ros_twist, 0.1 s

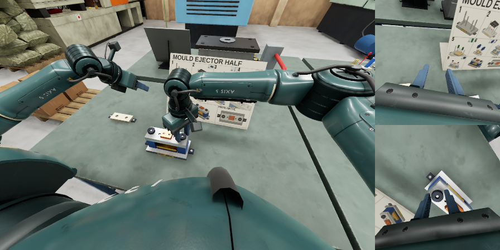R 373 97 966, 0 -1 -100, -83 56 -1, 34. L 511 304 1058, 68 -19 -71, -27 -96 0, 42. Base. Head 13 48. Camera 106 17 1338, 65 15 -75, 22 -98 0

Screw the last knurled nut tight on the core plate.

right_twist: {linear: {x: 0.000, y: 0.000, z: 0.000}, angular: {x: -0.01, y: 0.00, z: 1.10}}
right_gripper: {position: 0.034}
left_twist: {linear: {x: 0.000, y: 0.000, z: 0.000}, angular: {x: 0.00, y: 0.00, z: 0.00}}
left_gripper: {position: 0.042}
cmd_vel: {linear: {x: 0.000, y: 0.000}, angular: {z: 0.00}}
head: {pan: 0.00, tilt: 0.00}
